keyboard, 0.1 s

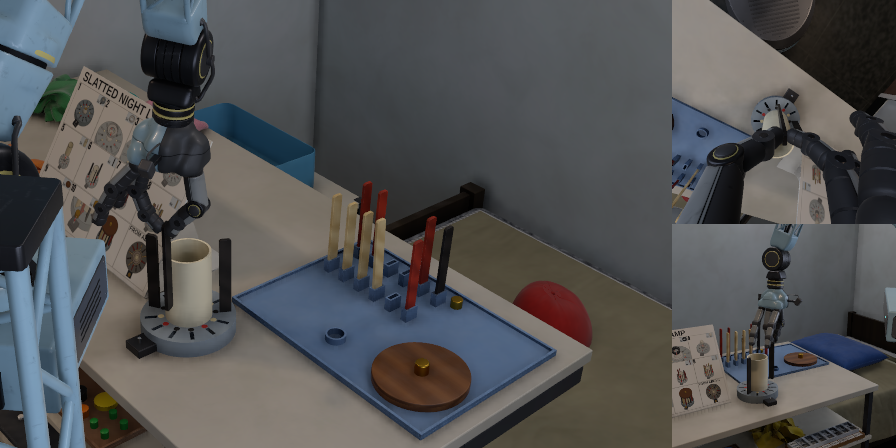R -219 808 1364, -9 100 2, -95 -10 29, 0, tips 0 -11 175, 30 94 176, 0 12 177, -30 95 176. Base. Camera 1053, 3 51 86, 100 -5 0

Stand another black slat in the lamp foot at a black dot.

> f11
